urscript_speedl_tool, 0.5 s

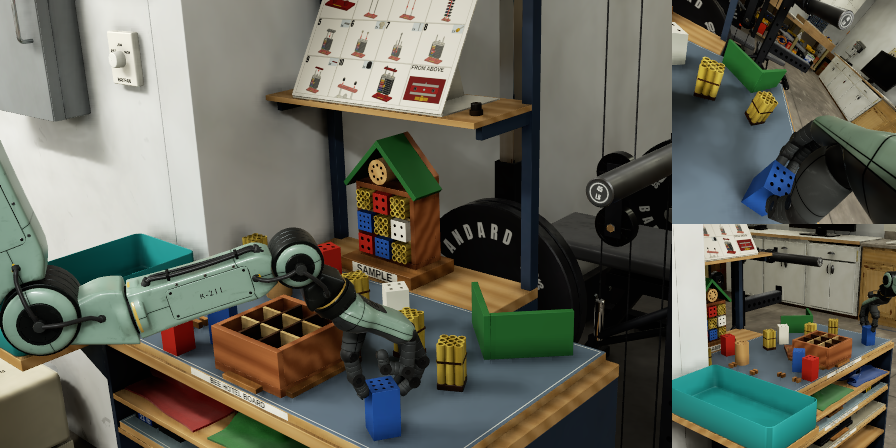R 32 672 1235, 0 100 0, 97 0 25, 39, tips 19 26 148, 30 85 150, 8 85 150, -14 49 76. Base. Camera 1473, -2 32 95, 100 6 0

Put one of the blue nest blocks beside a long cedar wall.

speedl(in_tool([0.044, -0.028, -0.060, -0.02, -0.01, -0.10]), a=5)
rq_move(202)
set_thumb([0.000, 0.000, 0.000])
set_index([0.000, -0.005, -0.002])
set_middle([0.000, -0.003, -0.001])
set_ring([0.000, 0.002, -0.010])
set_base([0.000, 0.000, 0.000])
